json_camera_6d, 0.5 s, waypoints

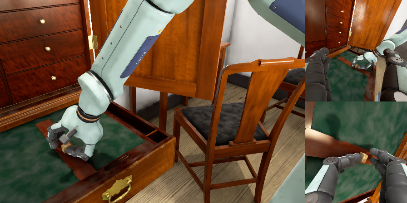R -237 146 736, -44 65 62, -77 -63 11, 25, tips 0 4 166, 15 49 179, -15 53 181. L -391 21 471, 40 -39 83, 89 -7 -46, 152, tips 0 92 177, 15 -91 178, -15 -91 178. Camera 1305, 1 -87 -49
{"right": {"position": [-0.237, 0.146, 0.736], "rotation": [-0.460, 0.434, -0.774, -0.772, -0.627, 0.108], "gripper": 0.025, "thumb": [0.000, 0.004, 0.166], "index": [0.015, 0.049, 0.179], "middle": [-0.015, 0.053, 0.181]}, "left": {"position": [-0.391, 0.021, 0.471], "rotation": [-0.239, -0.919, -0.313, 0.887, -0.075, -0.456], "gripper": 0.152, "thumb": [0.000, 0.092, 0.177], "index": [0.015, -0.091, 0.178], "middle": [-0.015, -0.091, 0.178]}}

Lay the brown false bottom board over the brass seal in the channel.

{"right": {"position": [-0.236, 0.148, 0.733], "rotation": [-0.584, 0.394, -0.710, -0.705, -0.679, 0.203], "gripper": 0.028, "thumb": [0.000, 0.004, 0.166], "index": [0.015, 0.054, 0.178], "middle": [-0.015, 0.054, 0.180]}, "left": {"position": [-0.391, 0.021, 0.471], "rotation": [-0.239, -0.919, -0.313, 0.887, -0.075, -0.456], "gripper": 0.152, "thumb": [0.000, 0.092, 0.177], "index": [0.015, -0.091, 0.178], "middle": [-0.015, -0.091, 0.178]}}
